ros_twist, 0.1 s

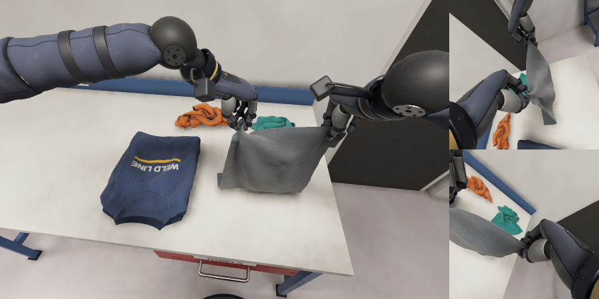R 492 -190 1147, 4 -1 -100, 100 -2 4, 0, tips 12 37 125, 21 51 126, 4 51 126, -13 47 122, -28 49 109. L 496 10 1148, 2 -4 -100, -43 90 -5, 0, tips 16 -43 123, 22 -59 127, 4 -56 125, -12 -50 122, -27 -53 110. Base. Head 6 49. Camera 139 8 1472, 65 7 -76, 10 -100 0

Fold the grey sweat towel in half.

right_twist: {linear: {x: -0.014, y: 0.001, z: 0.003}, angular: {x: 0.00, y: 0.00, z: 0.00}}
right_gripper: {position: 0.000}
right_thumb: {thumb_x: 0.000, thumb_y: 0.000, thumb_z: 0.000}
right_index: {index_x: 0.000, index_y: 0.000, index_z: 0.000}
right_middle: {middle_x: 0.000, middle_y: 0.000, middle_z: 0.000}
right_ring: {ring_x: 0.000, ring_y: 0.000, ring_z: 0.000}
right_little: {little_x: 0.000, little_y: 0.000, little_z: 0.000}
left_twist: {linear: {x: -0.014, y: 0.000, z: 0.003}, angular: {x: 0.00, y: 0.00, z: 0.00}}
left_gripper: {position: 0.000}
left_thumb: {thumb_x: 0.000, thumb_y: 0.000, thumb_z: 0.000}
left_index: {index_x: 0.000, index_y: 0.000, index_z: 0.000}
left_middle: {middle_x: 0.000, middle_y: 0.000, middle_z: 0.000}
left_ring: {ring_x: 0.000, ring_y: 0.000, ring_z: 0.000}
left_little: {little_x: 0.000, little_y: 0.000, little_z: 0.000}
cmd_vel: {linear: {x: -0.230, y: 0.000}, angular: {z: 0.00}}
head: {pan: 0.00, tilt: 0.00}
